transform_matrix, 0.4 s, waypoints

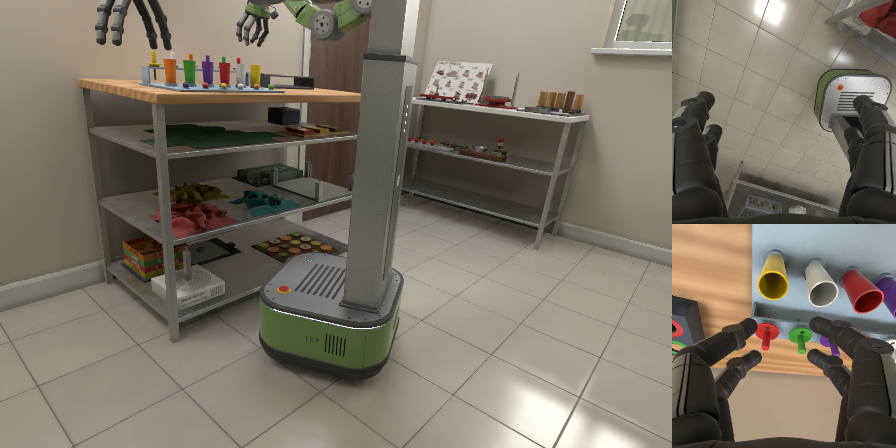R 480 -277 1038, 34 -8 -94, 24 97 0, 49, tips 18 -32 147, 18 32 147, -18 32 147, -18 -32 147. L 333 505 987, 0 0 -100, 0 -100 0, 126, tips 18 74 147, 18 -74 147, -18 -74 147, -18 74 147. Base. Camera -342 1299 962, 25 -91 -34, -95 -29 7
right matrix: -0.912 0.236 0.335 0.480 0.222 0.972 -0.080 -0.277 -0.345 0.001 -0.939 1.038; gripper: 0.049; thumb: 0.018 -0.032 0.147; index: 0.018 0.032 0.147; middle: -0.018 0.032 0.147; ring: -0.018 -0.032 0.147
left matrix: 1.000 0.000 -0.002 0.333 0.000 -1.000 -0.002 0.505 -0.002 0.002 -1.000 0.987; gripper: 0.126; thumb: 0.018 0.074 0.147; index: 0.018 -0.074 0.147; middle: -0.018 -0.074 0.147; ring: -0.018 0.074 0.147
base: 0.000 0.000 0.000

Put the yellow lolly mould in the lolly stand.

right matrix: -0.911 0.243 0.333 0.476 0.229 0.970 -0.083 -0.291 -0.343 0.001 -0.939 0.978; thumb: 0.018 -0.033 0.147; index: 0.018 0.033 0.147; middle: -0.018 0.033 0.147; ring: -0.018 -0.033 0.147
left matrix: 1.000 0.000 -0.001 0.333 0.000 -1.000 -0.001 0.505 -0.001 0.001 -1.000 0.987
